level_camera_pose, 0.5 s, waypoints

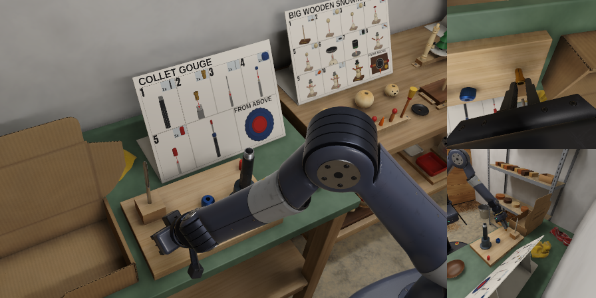R -95 887 577, -39 79 47, -77 0 -64, 19. Camera 959, 3 72 69, 100 -4 0
R476722394461579547423500436019

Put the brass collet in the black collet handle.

R478712395461579547423500436000
